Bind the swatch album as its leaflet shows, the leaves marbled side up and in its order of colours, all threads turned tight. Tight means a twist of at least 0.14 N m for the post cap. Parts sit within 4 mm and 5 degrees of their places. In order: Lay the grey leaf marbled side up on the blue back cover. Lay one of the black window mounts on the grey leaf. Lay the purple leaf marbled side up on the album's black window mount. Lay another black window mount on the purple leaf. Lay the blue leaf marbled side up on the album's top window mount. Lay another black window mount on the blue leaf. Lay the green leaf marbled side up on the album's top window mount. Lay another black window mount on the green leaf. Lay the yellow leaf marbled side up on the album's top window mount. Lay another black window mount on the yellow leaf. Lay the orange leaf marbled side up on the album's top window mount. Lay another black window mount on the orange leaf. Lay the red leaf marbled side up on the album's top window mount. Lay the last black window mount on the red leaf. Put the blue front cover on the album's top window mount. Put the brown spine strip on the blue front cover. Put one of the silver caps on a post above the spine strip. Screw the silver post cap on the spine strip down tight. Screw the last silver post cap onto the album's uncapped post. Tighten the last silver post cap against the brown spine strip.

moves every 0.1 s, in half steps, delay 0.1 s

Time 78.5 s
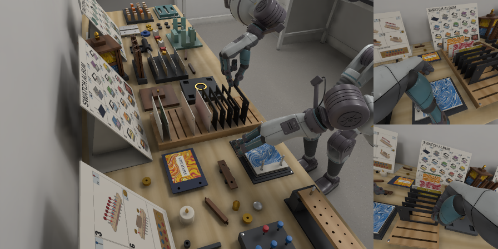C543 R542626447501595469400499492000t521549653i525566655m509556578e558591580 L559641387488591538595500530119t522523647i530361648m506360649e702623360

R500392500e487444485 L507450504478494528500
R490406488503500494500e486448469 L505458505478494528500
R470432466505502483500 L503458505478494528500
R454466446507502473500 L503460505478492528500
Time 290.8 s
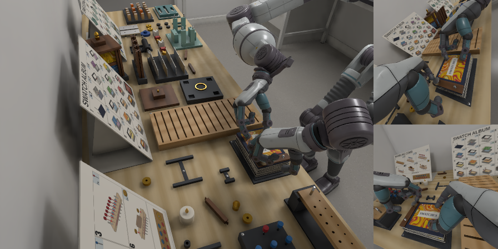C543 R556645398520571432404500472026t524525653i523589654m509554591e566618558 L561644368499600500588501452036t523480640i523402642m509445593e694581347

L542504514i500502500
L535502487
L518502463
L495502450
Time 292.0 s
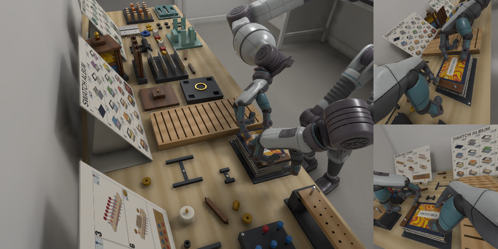C543 R556645398520571432404500472026t524526653i523589654m509554591e566618558 L560644367499600500588501452036t523480640i523402641m509445593e694581347

L542504514
L535502487e536490493
L518502463
L495500452
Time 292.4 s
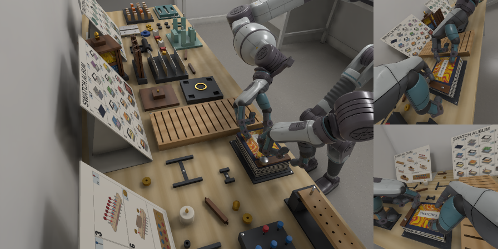C543 R556645398520571432404500472026t524526653i522590654m509554591e566618558 L568644368499600500588501452035t523480640i523404641m509445593e702580345

L475502450
L459502457i499497501
L456504485i499496501
L461502513
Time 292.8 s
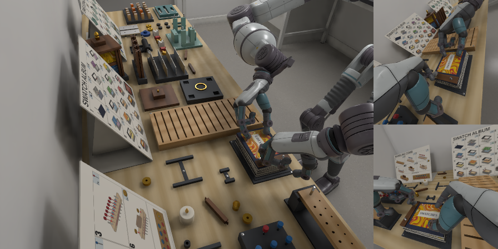C543 R556645398520571432404500472026t524526653i522590654m509554591e566618558 L563644359499600500588501452035t523480640i523404641m509445593e695582347

L481500535i500499500
L503500547i500501500e505490497
L523502547i500501500
L535502539
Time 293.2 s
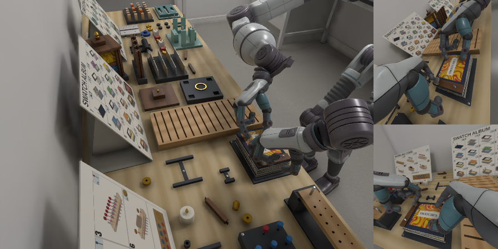C543 R556645398520571432404500472026t524526653i523589654m509554591e566618558 L560644367499600500588501452036t523480640i523402642m509445593e694581347

L542504514
L537502487
L518502463
L494502450
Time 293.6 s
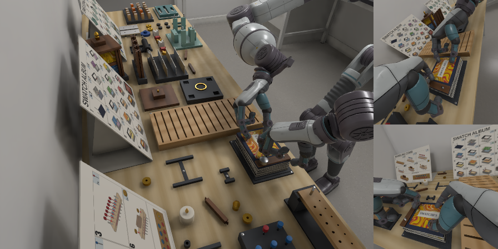C543 R556645398520571432404500472026t524526653i522590654m509554591e566618558 L568644368499600500588501452035t523480640i523404642m509445593e702581345

L473502450
L461504458e462498507
L456504485i499496501
L459500512
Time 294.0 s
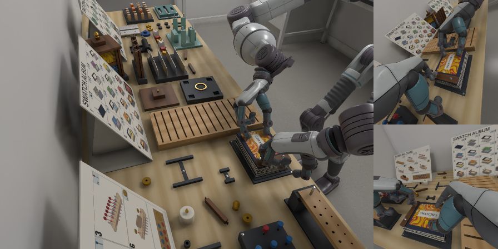C543 R556645398520571432404500472026t524526653i522589654m509554591e566618558 L562644359499600501588501452035t523480640i523404642m509445593e695581347

L481500537i500499500
L501500545
L512498541
L512498531i500502500
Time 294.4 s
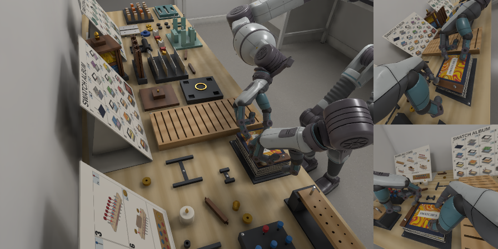C543 R556645398520571432404500472026t524526653i523589654m509554591e566618558 L560644366499600500588501452036t523480640i523402642m509445593e694581347

L505500515
hold
hold
hold
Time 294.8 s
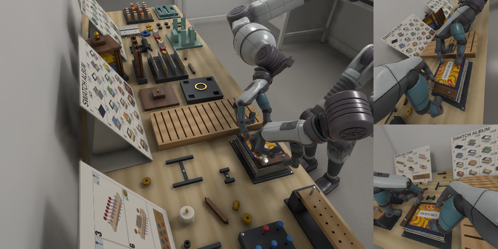C543 R556645398520571432404500472026t524526653i522590654m509554591e566618558 L561644369499600500588501452035t523480640i523404642m509445593e694581347

L492500498500490500500t501498497i501502497
L482500497500478500500t501495493i501505493
L474502497500470500500t501492494i502508494e490486500
L472504497500466500500t501491497i501504497
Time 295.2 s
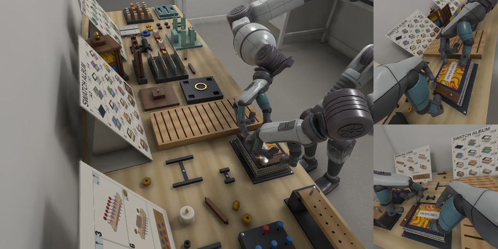C543 R556645398520571432404500472026t524526653i522590654m509554591e566618558 L558644369499600500594501465027t524475634i525409636m509445593e693580347

L478508496500466502500t500498499i500503499
L490516498500468502500i500504500
L498516500500476500500t500502500
L500512500500486500500t500497500
